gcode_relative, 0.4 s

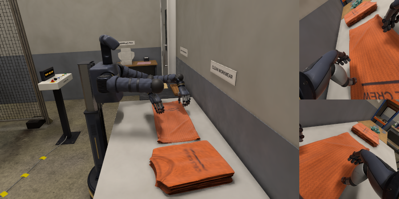R 423 -71 910, 20 4 -98, 38 -92 4, 60, tips 15 9 125, 21 84 126, 4 84 125, -13 85 122, -27 87 110. L 601 29 911, -9 -6 -99, -34 94 -2, 60, tips 15 -9 124, 21 -84 125, 4 -84 125, -13 -84 121, -28 -86 109. Base. Camera 371 -1380 1499, -2 93 -36, 100 0 -5

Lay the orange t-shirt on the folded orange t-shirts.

T1 G91 G1 X-3.4 Y13.3 Z-10.4 A0.3 B-1.3 C-6.9 S59.8
T2 G91 G1 X3.8 Y-35.7 Z-12.3 A-0.3 B0.6 C-9.2 S59.8
